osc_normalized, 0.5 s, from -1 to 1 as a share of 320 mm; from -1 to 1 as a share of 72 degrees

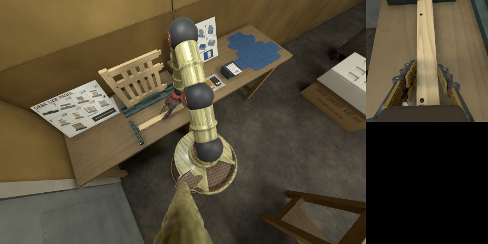R 477 -11 31, 7 58 -81, 99 -13 0, 44. Base. Camera 23 152 951, 30 -25 -92, -63 -77 0

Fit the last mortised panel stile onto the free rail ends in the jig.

[0.088, -0.033, 0.270, -0.066, -0.222, 0.115, 0.48, 0.000, 0.000, 0.000]
